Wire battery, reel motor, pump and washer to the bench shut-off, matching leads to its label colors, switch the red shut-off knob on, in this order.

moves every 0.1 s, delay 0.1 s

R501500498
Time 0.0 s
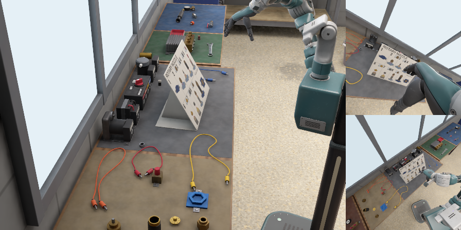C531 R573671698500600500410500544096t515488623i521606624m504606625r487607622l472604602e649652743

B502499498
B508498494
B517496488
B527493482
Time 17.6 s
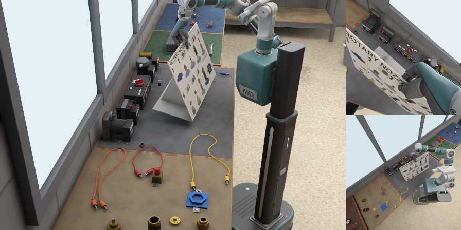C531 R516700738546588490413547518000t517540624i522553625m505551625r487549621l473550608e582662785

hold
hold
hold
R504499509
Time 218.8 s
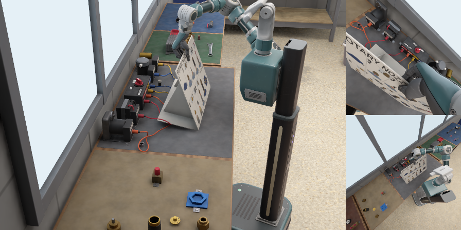C531 R517715736547588494413547512000t515540624i521553625m504552625r487551622l473551608e571666798

R487506504
R484506502e492504495
R483506502e492503494
R485505502
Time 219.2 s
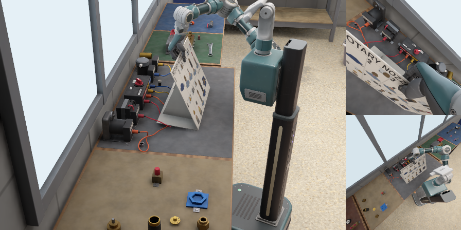C531 R512718738547588494412547511000t515540624i521553625m504552625r487551622l473551608e569668798

R488505502
R491504500
R494503499
R496502498501501500500
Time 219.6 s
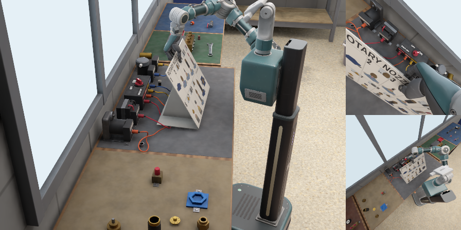C531 R507719739547588494412547511000t515540624i521552624m504552625r487552622l473551608e567669797

hold
hold
hold
R500499498
hold
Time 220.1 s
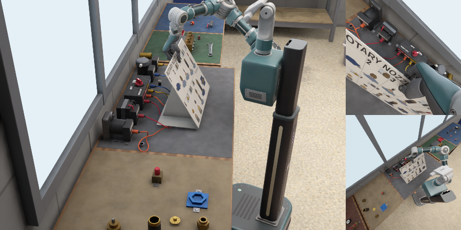C531 R506719739547588494413547511000t515540624i521552624m504552625r487552622l473551608e566670796

R500500498500500500500
hold
hold
R500499498
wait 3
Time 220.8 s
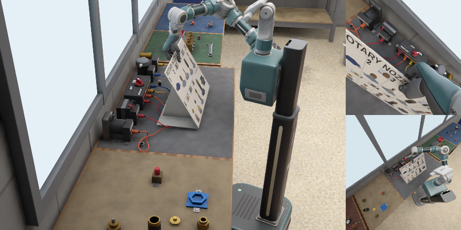C531 R506719739547588494413548511000t515540624i521552624m504552625r487552622l473552608e566670796

R501500498t501527487i498484492m501494496r501497499
R501502498t500510497i499494498m500498499r500499500
R502503497t500499500i499501500m500501500r500501500l500501500
R501503496t499499500i497502500m500502500r500502500l499502500
Rt499499499i500503500m500502500r500503500l499503500
